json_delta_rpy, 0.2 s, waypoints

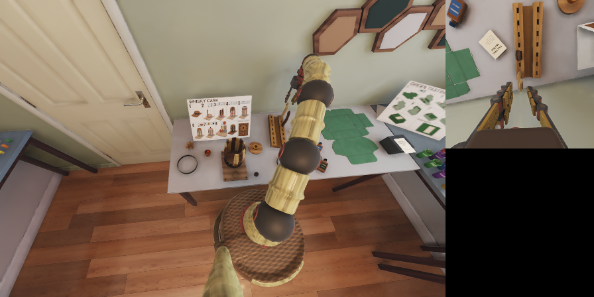R 698 -494 209, 6 -3 -100, 34 94 0, 34. Base. Camera 44 167 946, 48 -13 -87, -26 -97 0

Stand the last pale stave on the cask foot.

{"arm": {"position": {"x": -0.5, "y": 2.0, "z": 0.4}}}
